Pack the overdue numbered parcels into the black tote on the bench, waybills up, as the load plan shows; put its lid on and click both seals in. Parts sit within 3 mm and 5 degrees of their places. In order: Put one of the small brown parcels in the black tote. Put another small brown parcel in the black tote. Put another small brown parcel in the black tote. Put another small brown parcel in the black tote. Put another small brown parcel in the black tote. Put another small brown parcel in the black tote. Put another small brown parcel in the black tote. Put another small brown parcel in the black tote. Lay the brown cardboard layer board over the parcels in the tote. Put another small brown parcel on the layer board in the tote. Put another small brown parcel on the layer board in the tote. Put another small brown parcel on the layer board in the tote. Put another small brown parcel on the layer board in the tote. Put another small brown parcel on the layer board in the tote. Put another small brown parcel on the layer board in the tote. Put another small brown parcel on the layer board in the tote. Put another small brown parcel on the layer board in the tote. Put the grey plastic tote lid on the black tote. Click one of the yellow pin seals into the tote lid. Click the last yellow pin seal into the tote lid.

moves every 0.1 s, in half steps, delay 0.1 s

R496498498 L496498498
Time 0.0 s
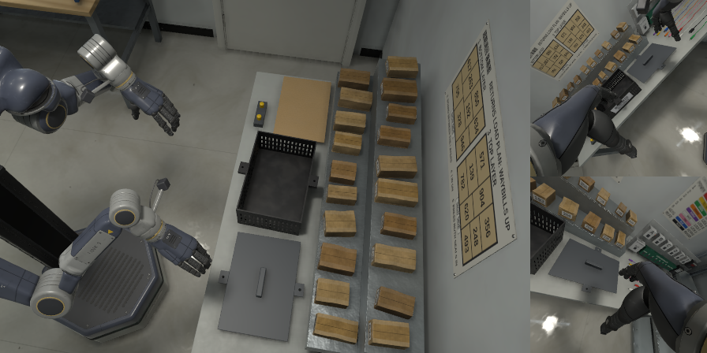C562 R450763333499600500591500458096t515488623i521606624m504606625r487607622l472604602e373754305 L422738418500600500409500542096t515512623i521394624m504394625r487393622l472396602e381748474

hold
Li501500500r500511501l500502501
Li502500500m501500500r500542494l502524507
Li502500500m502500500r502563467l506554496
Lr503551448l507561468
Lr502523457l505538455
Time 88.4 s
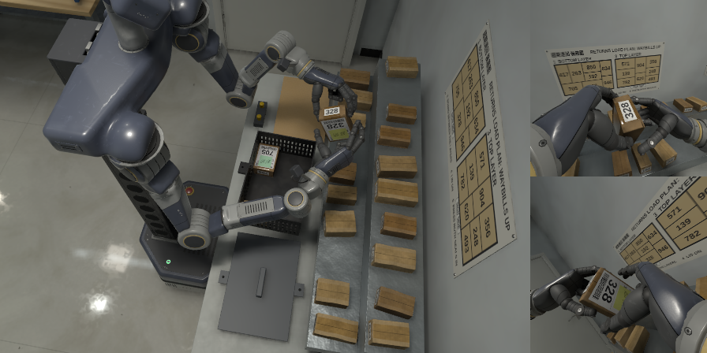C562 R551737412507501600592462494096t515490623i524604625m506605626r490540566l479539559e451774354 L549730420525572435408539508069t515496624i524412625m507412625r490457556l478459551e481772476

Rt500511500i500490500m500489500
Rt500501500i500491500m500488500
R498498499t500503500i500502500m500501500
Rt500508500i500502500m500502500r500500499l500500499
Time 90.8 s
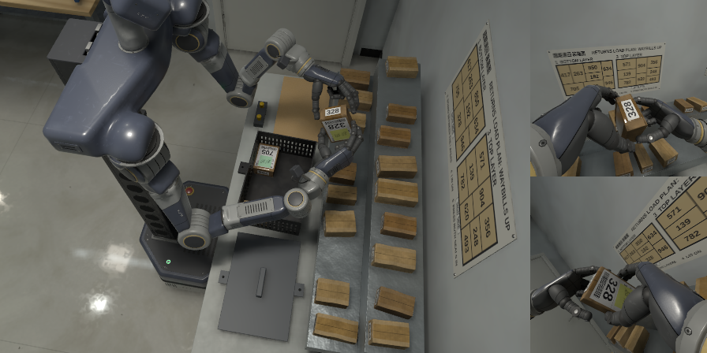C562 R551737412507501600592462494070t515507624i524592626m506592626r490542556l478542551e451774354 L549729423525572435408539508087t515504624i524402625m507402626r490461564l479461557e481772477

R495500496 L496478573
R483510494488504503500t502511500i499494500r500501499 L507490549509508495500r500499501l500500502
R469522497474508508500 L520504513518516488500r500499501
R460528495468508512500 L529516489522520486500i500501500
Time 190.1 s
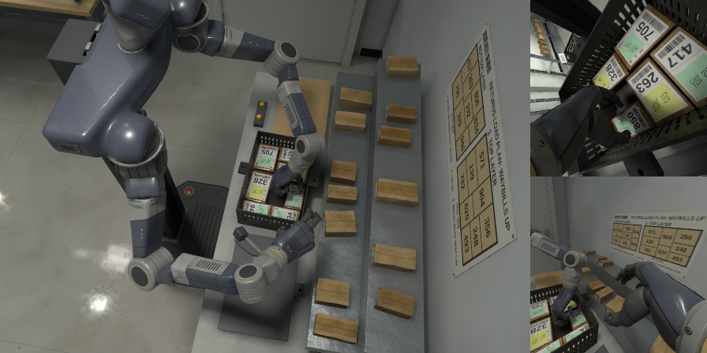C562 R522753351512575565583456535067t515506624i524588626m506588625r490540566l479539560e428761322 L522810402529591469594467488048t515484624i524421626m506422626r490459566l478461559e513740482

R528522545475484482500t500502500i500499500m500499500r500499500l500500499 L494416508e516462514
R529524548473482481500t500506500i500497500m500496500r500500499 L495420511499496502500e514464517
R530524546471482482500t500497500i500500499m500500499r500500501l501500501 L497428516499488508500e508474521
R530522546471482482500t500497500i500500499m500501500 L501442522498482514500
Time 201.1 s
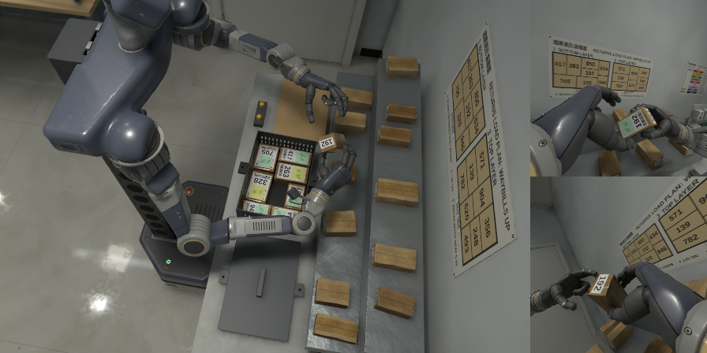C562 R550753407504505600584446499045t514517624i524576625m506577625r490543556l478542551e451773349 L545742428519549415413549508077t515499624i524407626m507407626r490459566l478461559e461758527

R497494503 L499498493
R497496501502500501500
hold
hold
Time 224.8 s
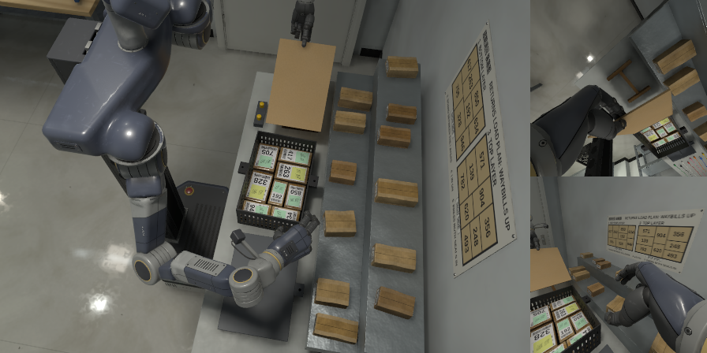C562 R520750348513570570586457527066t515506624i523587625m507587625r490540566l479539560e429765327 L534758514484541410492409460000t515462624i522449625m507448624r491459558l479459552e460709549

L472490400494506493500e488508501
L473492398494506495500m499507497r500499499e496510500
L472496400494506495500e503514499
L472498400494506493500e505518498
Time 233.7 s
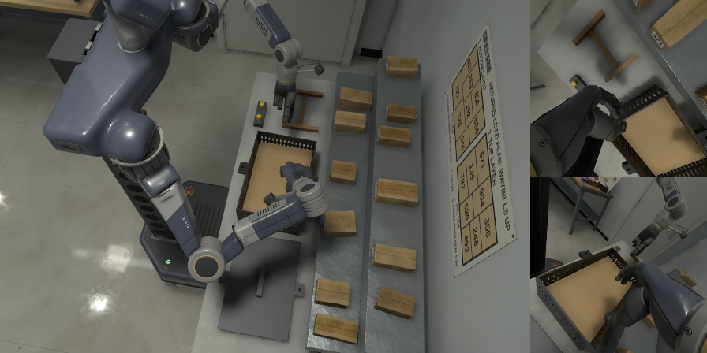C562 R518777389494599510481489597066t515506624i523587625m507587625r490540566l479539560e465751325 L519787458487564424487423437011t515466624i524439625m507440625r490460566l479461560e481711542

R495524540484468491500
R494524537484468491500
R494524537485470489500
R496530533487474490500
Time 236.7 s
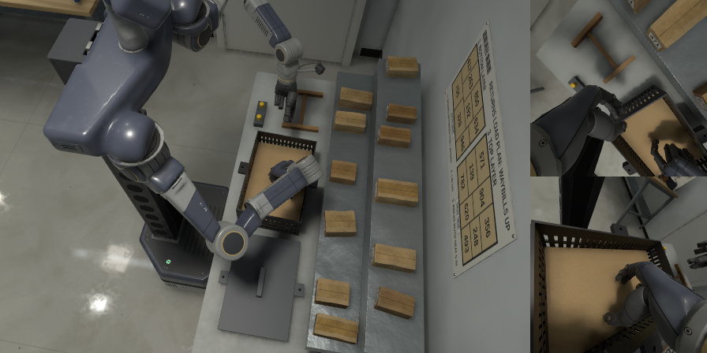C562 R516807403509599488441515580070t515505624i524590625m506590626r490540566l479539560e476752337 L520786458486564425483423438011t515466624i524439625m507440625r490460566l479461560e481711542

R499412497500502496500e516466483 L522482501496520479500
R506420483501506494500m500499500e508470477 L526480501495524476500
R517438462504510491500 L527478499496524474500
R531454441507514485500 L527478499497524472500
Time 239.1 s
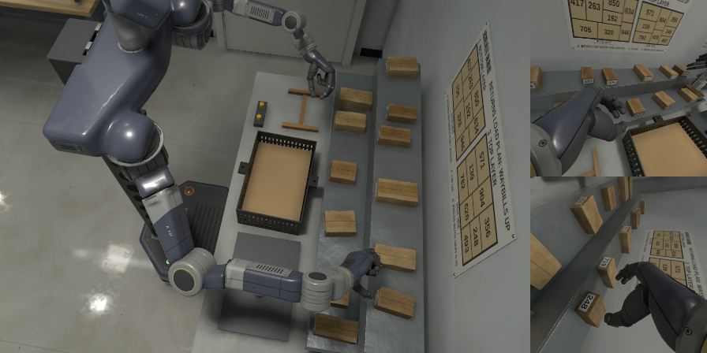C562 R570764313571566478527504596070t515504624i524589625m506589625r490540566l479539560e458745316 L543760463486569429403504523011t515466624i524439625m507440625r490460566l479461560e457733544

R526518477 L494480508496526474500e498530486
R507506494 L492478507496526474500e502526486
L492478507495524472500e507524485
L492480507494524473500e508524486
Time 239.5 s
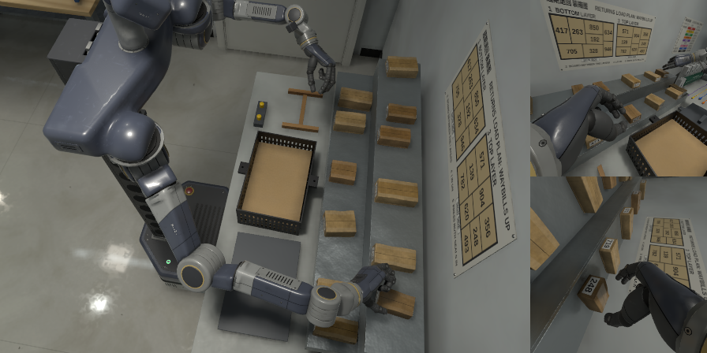C562 R577767307574562474532501595070t515504624i524589625m506589625r490540566l479539560e462745318 L542755465486570430411523541011t515466624i524439625m507440625r490460566l479461560e456740541

L492480507496524474500
L495482506497522477500
L496488505498514486500
hold
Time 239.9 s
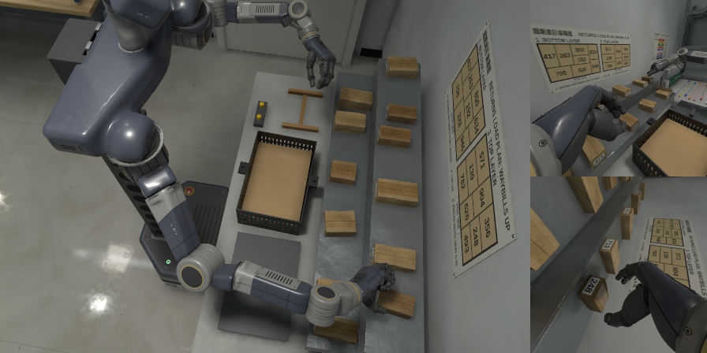C562 R577767307574562474532501595070t515504624i524589625m506589625r490540566l479539560e462745318 L541751466487571430426540554011t515466624i524439625m507440625r490460566l479461560e458744539

L497498501501502498500
hold
hold
hold
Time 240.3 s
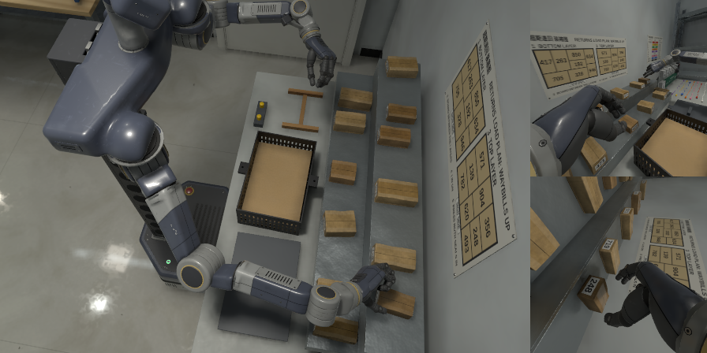C562 R577767307574562474532501595070t515504624i524589625m506589625r490540566l479539560e461745318 L541751467487571431429542556011t515466624i524439625m507440625r490460566l479461560e458745538

hold
hold
R498498499
R499498497
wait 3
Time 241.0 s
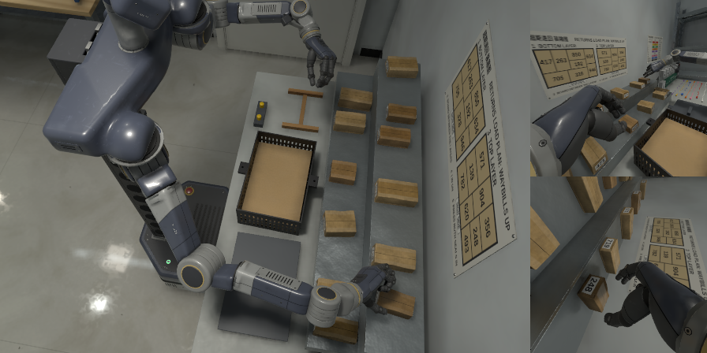C562 R577767306574562474532501595070t515504624i524589625m506589625r490540566l479539560e462745318 L541751467487571431429542556011t515466624i524439625m507440625r490460566l479461560e458745538

R507520499502498501500
R517540497503498499500
R520544496501498498500
R517538497
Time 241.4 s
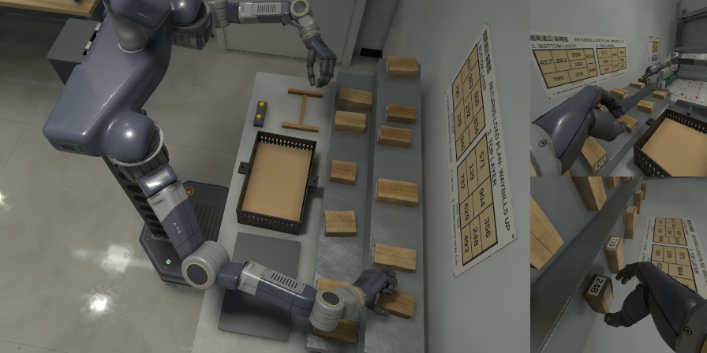C562 R580773306574562476531500595070t515504624i524589625m506589625r490540566l479539560e464745319 L541750467487571431429542556011t515466624i524439625m507440625r490460566l479461560e458745538

R510526498
R503514497
R501506498
R500502500
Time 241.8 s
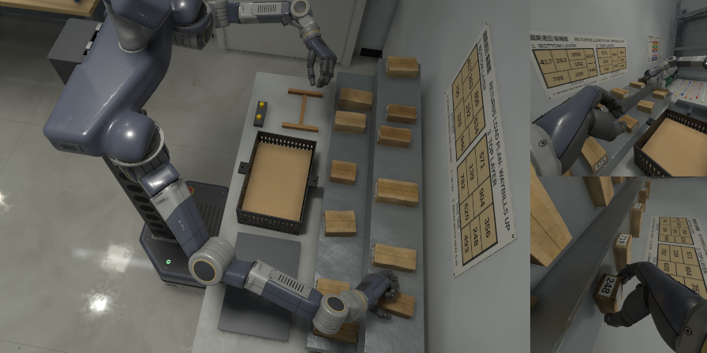C562 R582778305575562476531500595070t515504624i524589625m506589625r490540566l479539560e468744322 L541751467487571431429542556011t515466624i524439625m507440625r490460566l479461560e458745538

hold
hold
hold
Rt500508500i499491500m500492500
Rt500512500i499487500m500488500
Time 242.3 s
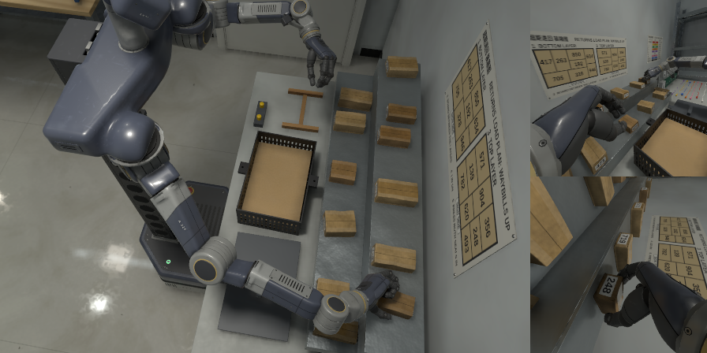C562 R583778305575562476531500595069t515504624i524589625m506589625r490540566l479539560e469744322 L541751467487571431429542556011t515466624i524439625m507440625r490460566l479461560e458745538

Rt500512500i500488500m500488500
Rt500510500i500495500m500495500
Rt501502500i500499500m500499500
Rt501507499i499497500m500497499r500501498l500501498
Rt501513498i499494499m500494498r500500497l501500497
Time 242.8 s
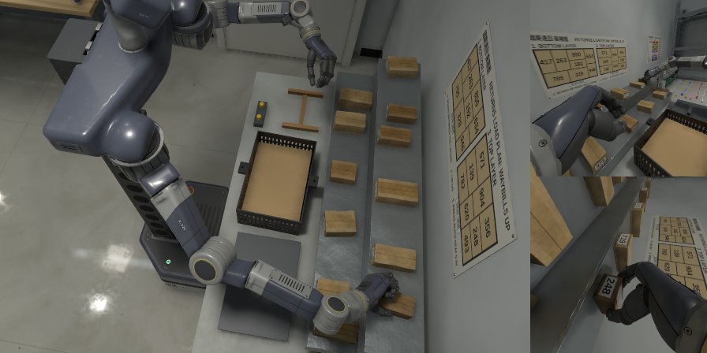C562 R583778305575562476531500595052t515512625i524579626m506579626r490540566l479539560e469744322 L541751467487571431429542556011t515466624i524439625m507440625r490460566l479461560e458745538

Rt501514498r500500497l501500497
Rt501515498i500491499m500492498r500500497l501500497
Rr500500497
Rr500500497l500500498
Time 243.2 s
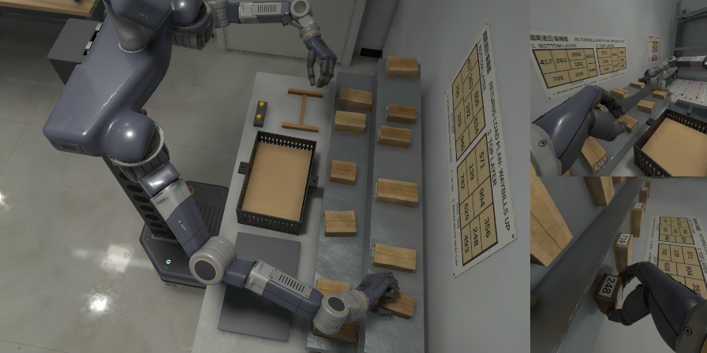C562 R583778305575562476531500595050t515514624i523579625m506579625r490540562l479539556e469744322 L541751467487571431429542556011t515466624i524439625m507440625r490460566l479461560e458745538

Rr500500497l500500498
hold
R496490500r500501497l500501498e499492493 L498496495497498501500t500510500i500491500m500491500
R495476502 L495492487496496500500t500518500i500483500m500483500
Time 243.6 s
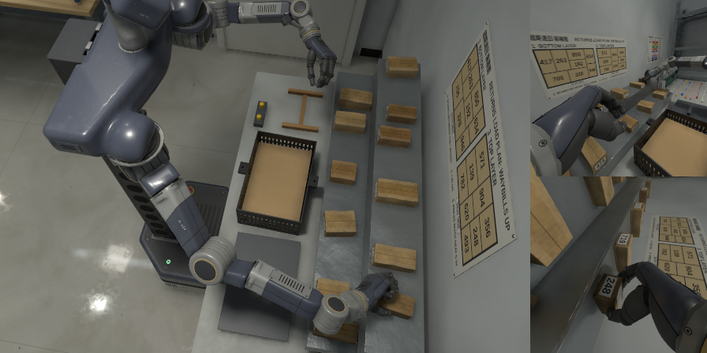C562 R583778305575562476531500595050t515514624i524578625m506578625r491540559l479539554e469744322 L541750467487571431429542556011t515466624i524439625m507440625r490460566l479461560e458745538

R487456505504500502500 L493490482496496500500t500525500i500476500m500476500
R473438516507500503500r499501499l500501499 L494490480494496499500t500527500i500475500m500474500
R467436529515502507500 L495490478493494501500t500520500i500482500m500481500
R469450541522502510500 L494490480493494501500
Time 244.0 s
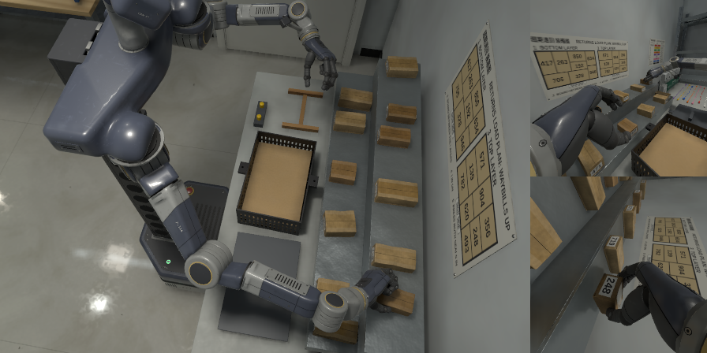C562 R580770307574564478531498595050t515514624i524578625m507578625r490541557l479540552e465743319 L541749463489568428427544552061t515491624i524414626m507415625r490460566l479461560e457746537

R474464548529502513500r500502499l500501499 L494490480493494501500
R476474553533502515500 L495492478494494499500e496504498
R476480557533502515500e495504498 L496492479496496500500
R476482557535502516500e494506499 L494490480495496502500
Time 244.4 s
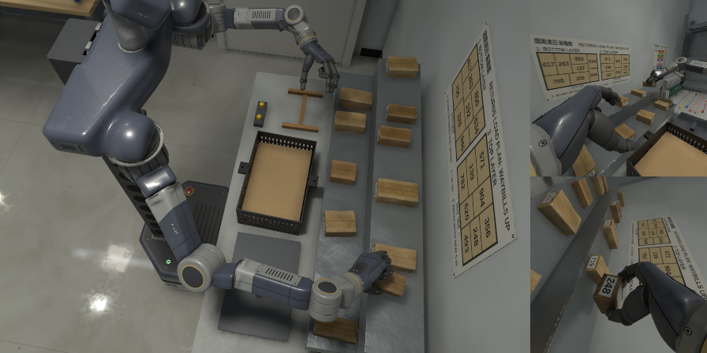C562 R574762317567574490534482592050t515514624i524578625m507578625r490543556l478542551e462744317 L540747458492564424424546547082t515502624i524405626m507405625r490460566l479461560e456748536

R475480557535502516500e496508505 L494490480493494501500
R475480557535502516500e495512506 L494490480494494499500
R477480556535504516500e495512506 L494490480494494499500
R475484555535502516500 L495490478493496501500
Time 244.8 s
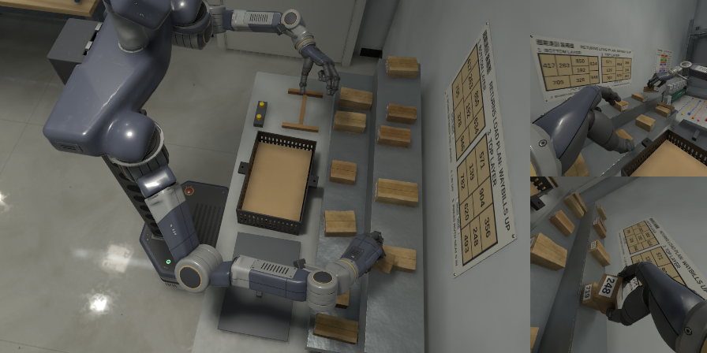C562 R568758331557581509539463585050t515514624i524578625m507578625r490543556l478542551e460746318 L540745453495561421422547542082t515502624i524405626m507404625r490460566l479461560e455749536

R475482557535502516500 L496490479493496501500
R477482556535502516500 L495490478494494499500
R477482556533502515500 L494490480494494499500
R475484557533502515500 L494492480493494501500
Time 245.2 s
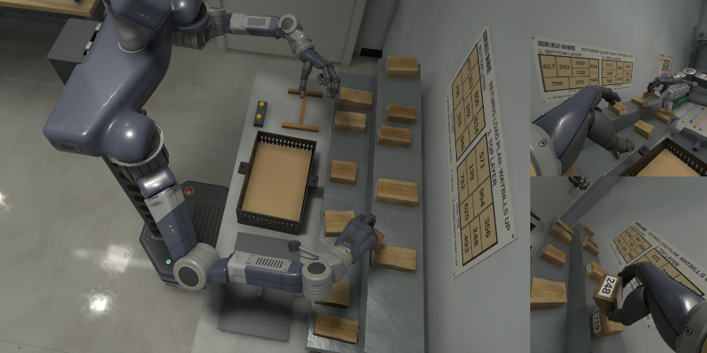C562 R563755344547583530546448572050t515513624i524578625m507578625r490543556l478542551e458750320 L539743448497557418421549536082t515502624i524405626m507404625r490460566l479461560e455751534

R475482557535502516500 L494492480493494501500
R475484555535502516500e487522514 L494490480496496500500
R477484556535504516500 L494490480496496500500
R476484557535504516500 L495490478493494501500
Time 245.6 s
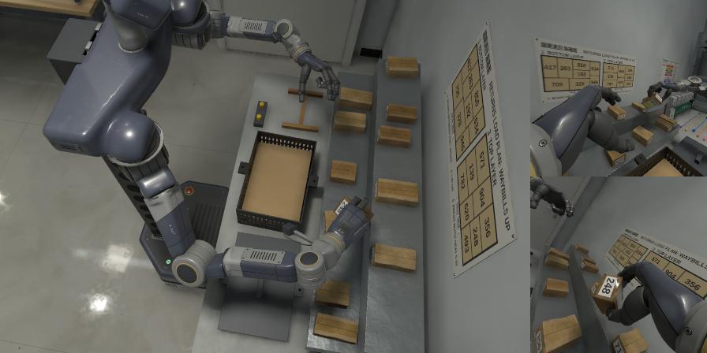C562 R558751357538578550554437556050t515513624i524578625m507578625r490543556l478542551e456756324 L539741444500553415419550531082t515502624i524405626m507404625r490460566l479461560e455752534

R475484557535502516500 L495490478493494501500
R475486557535502516500 L494490480494496499500e507496503
R475486557533502515500 L494490480494496499500e507494503
R475486557533502515500 L495490478493494501500e508496501
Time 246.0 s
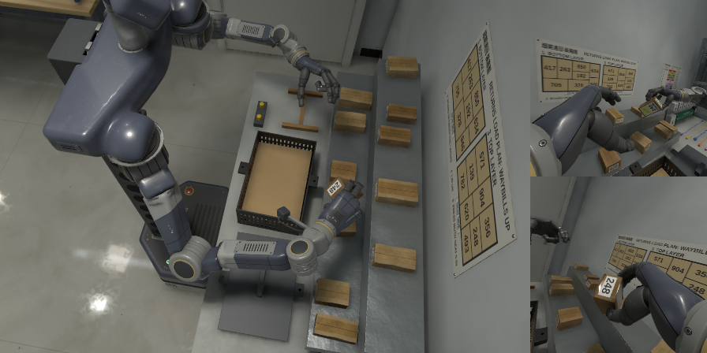C562 R553748370531567568563432538050t515513624i524578625m507578625r490543556l478542551e452762329 L538738439503549413418551525082t515502624i524405626m507404625r490460566l479461560e455752534

R475486557535502516500 L495490478495494502500e509496500
R475486557535502516500 L495490478496494500500e512494503
R475486557535502516500 L495492478494494499500e513490506
R474486558535502516500 L494492480493494501500
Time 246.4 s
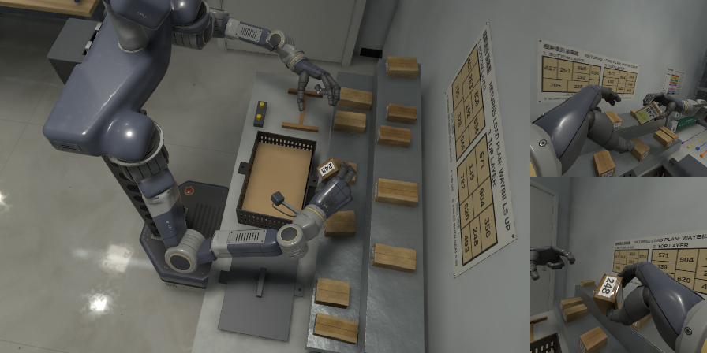C562 R547744383525551583572433519050t515513624i524578625m507578625r490543556l478542551e447769337 L538736434507545411416551520082t515502624i524405626m507404625r490460566l479461560e457751534

R474486558533502515500 L494490480493496501500
R474488558533502515500 L495490478494496499500e517492501
R475488557533502515500 L494490480496494500500e515502496
R475488555533502515500 L495490482496496500500
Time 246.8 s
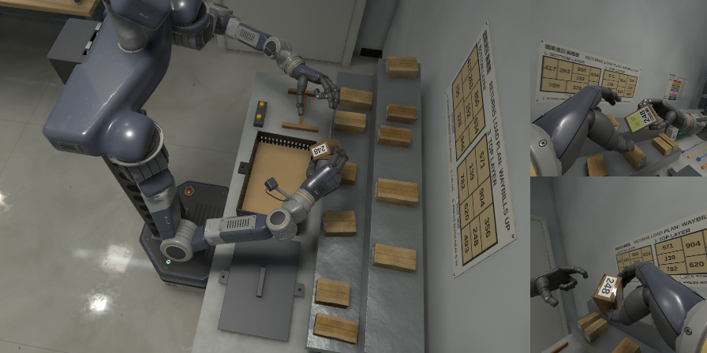C562 R542741396521531593580440502049t515513624i524578625m507578625r490543556l478542551e441775347 L537734429510541409416552514082t515502624i524405626m507404625r490460566l479461560e460748535

R481490542526502511500 L496492485496496500500
R488494521513502506500 L498496490
R494498508505500502500 L496498494497498501500
L497498497
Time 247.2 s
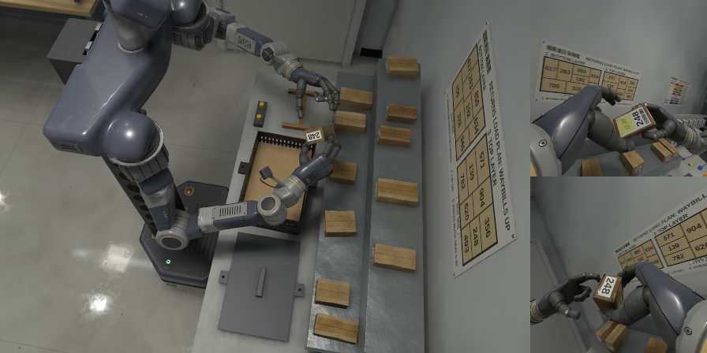C562 R538739405521516596585448490049t515513624i524578625m507578625r490543556l478542551e436778355 L537733426512538408415552510082t515502624i524405626m507404625r490460566l479461560e461752533

R498500499500500500500
hold
R496498498
L499506482499502497500t500490500i500507499m500508500
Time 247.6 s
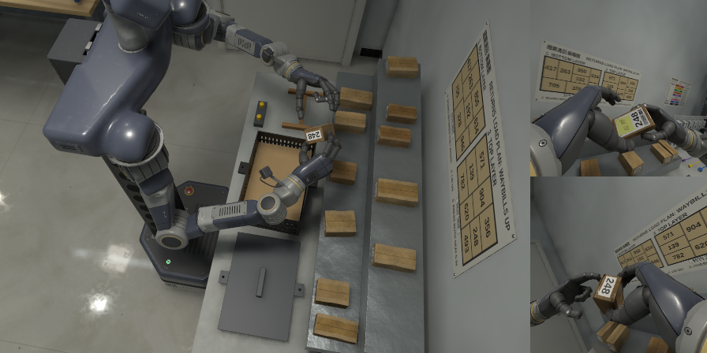C562 R538739405521515597585448490049t515513624i524578625m507578625r490543556l478542551e436778355 L537733426513537408415551509082t515502624i524405626m507404625r490460566l479461560e461753532

Rt502514499i499493499m500494499 L502520451497502497500t500487500i500510499m500512500
Rt502513499 L503524440t500487500i500511500m500512500
L502516457498500499500t500488500i500513500m500512500
L498508479t500494500i500508500
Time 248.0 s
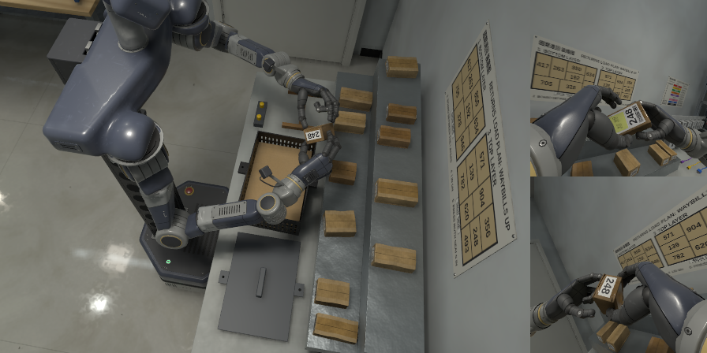C562 R538739405521515597585448490050t515513624i524578625m507578625r490543556l478542551e435778355 L538736418512536407416553509060t515491624i524415625m507415625r490460566l479461560e463761523

Ri499494499 Li499502500m500501500l500500499
Lt501493499i499502500m500501499r500500497l501500498
Lt501489499i499504500m500503499l501500497
Lt501491499r500500497
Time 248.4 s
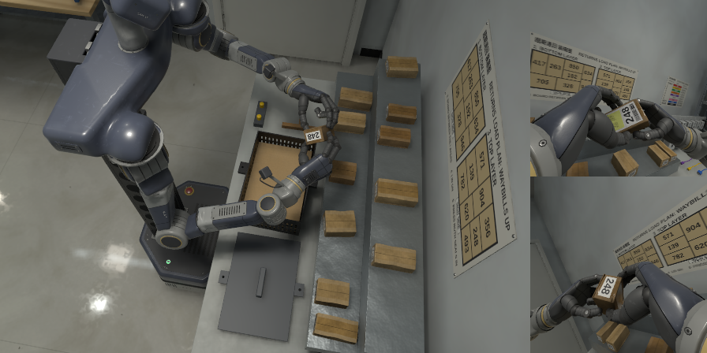C562 R538739405521515597585448490050t515513624i523577625m507578625r490543556l478542551e435778355 L538737415512535407416553509051t515486624i524420625m507419625r490460565l479461559e463763521

Lt501490499i500508499m499507499r500500497l501500497
Lt501490499r500500497
Lr500500497l500500498
Lt501489499m500506499r500500497l500500498
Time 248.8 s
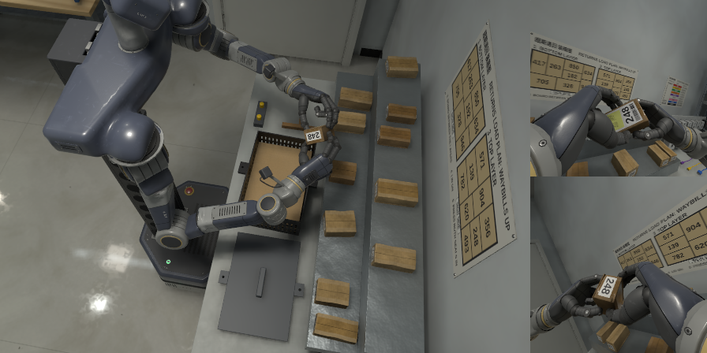C562 R538739405521515597585448490050t515513624i523577625m507577625r490543556l478542551e435778355 L538737415512535407416553509050t515485624i524420625m506420625r490460561l479461555e463763521

hold
Lr500499498l500499498
Rt501506500i500497500m500498500
Rt501500500i500500501m500499500
Rt500499500i500502500m500502500 Lt500489499r499499499l500499499
Rt500498500i500503500m500503500
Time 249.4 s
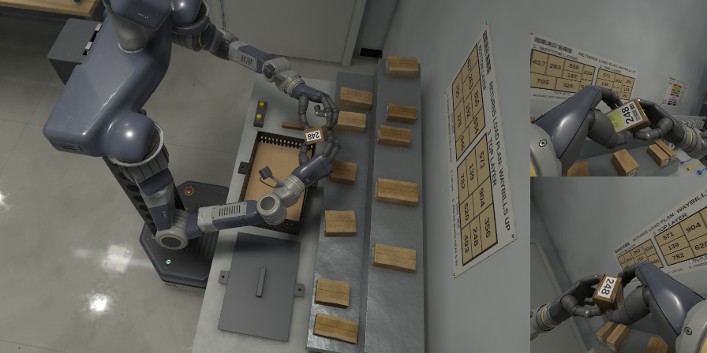C562 R538739405521515597585448490052t515511624i523578626m507578625r490543556l478542551e435778355 L538737415512536407416553509050t515485624i524421625m506421625r491459558l479460552e463763521

Rt500497500i500504500m500504500
Rt500493500i500508500m500509500r500499502l500499501 L498498499t501488499i499506500r500499499l500499499
Rt501485500i500516500m500516500r500497503l500500503
Rt501486500i500516500m500516500r500499505l500499504
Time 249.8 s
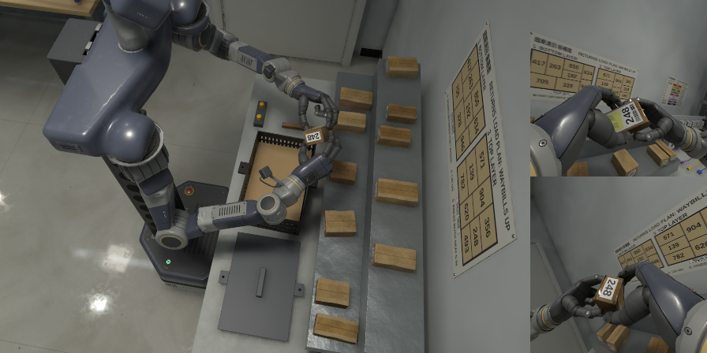C562 R538739405521515597585448490064t514506625i523585626m507585625r490542557l478541552e436778355 L538737415512536407416553509050t514486624i524421625m506421625r490458556l478459551e463763521

Rr500499503l501497504
Rt500498500r500500502l501498505
R499502488r500500502
R499510467r500500502
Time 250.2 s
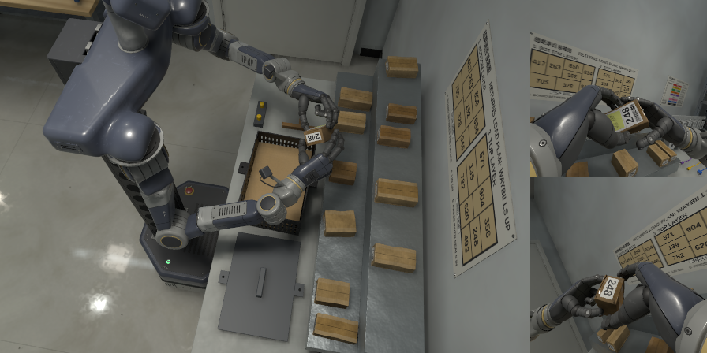C562 R538739405521515597585448490090t515494625i523599626m507599625r490541561l479539557e436778355 L538737415512536407416553509050t514486624i524421626m506421625r490458556l478458551e463763520

R503516444r500500502l500500502e498494484 L497498501
R504522427r500500502 L497496503
R504524432493496497500r500500502 L487508494508500501500
R505522454483492490500r500500502 L469530482521498507500
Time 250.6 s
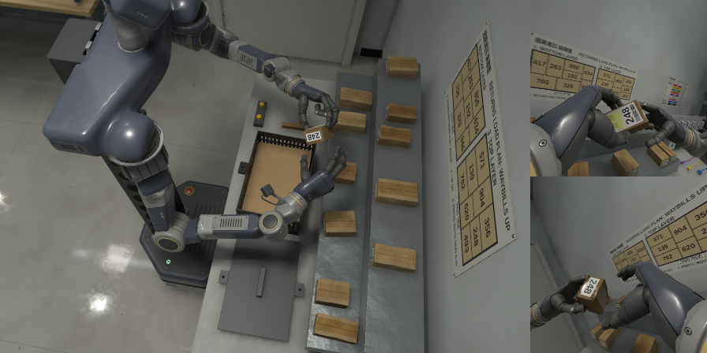C562 R539743393521516597585448490089t515494625i523599626m507599625r490541564l478539560e435777353 L537737415512536408416553510050t514486624i524421626m506421625r490458556l478458551e463762521

R507520475475488487500 L458544472530496511500
R507518484472488485500r500499501 L457550470534494513500
R508516488472488483500 L457552468536494514500
R507518490472486483500 L457552468536494514500
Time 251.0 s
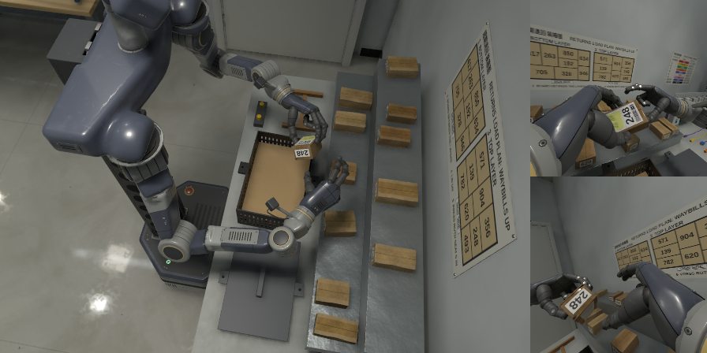C562 R541748387515532594579439508089t515494625i523599626m507599625r490540566l478539560e440774345 L529748409511557418411542517050t514486624i524421626m506421625r490458556l478458551e457772508

R507520490470486484500 L457554468534496513500
R507518490470486484500 L457554468534496513500
R506518492470488484500 L457554468536496514500e530508458
R506518492470488484500 L457554468536494514500e547500468
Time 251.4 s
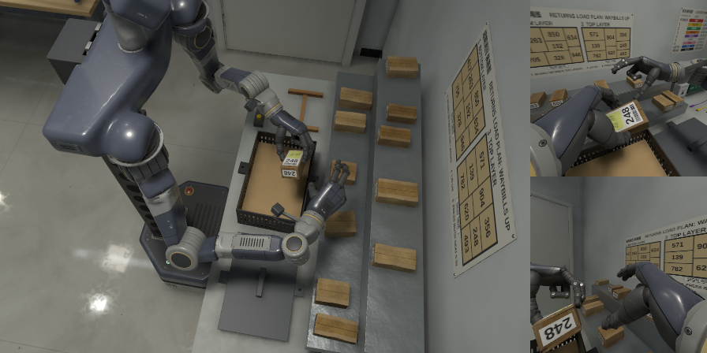C562 R543753384511550586569434530089t515494625i523599626m507599625r490540566l478539560e447769338 L520761403506576436406527523050t514486624i524421626m506421625r490458556l478458551e457777496

R506520492470486484500 L457556468534494513500e562492473
R506520492470486484500 L457554468534496513500
R506518492470486484500 L459554469534496513500
R506518492471486482500e524472476 L459556469531496509500
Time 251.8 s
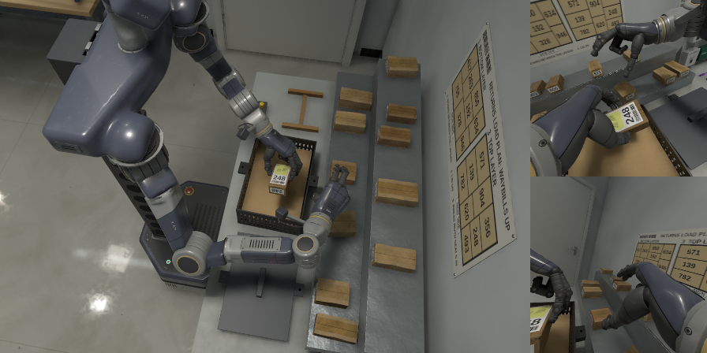C562 R545758381509567574557436551089t515494625i523599626m507599625r490540566l478539560e453764333 L512774396500591458403511524050t514486624i524421626m506421625r490458556l478458551e469775489

R506520492471486482500 L465562471525498509500
R503520493470488484500 L473568477518500508500
R502518495470488484500 L482576486511500505500
R505518494470486484500 L489582491505500502500e473510507
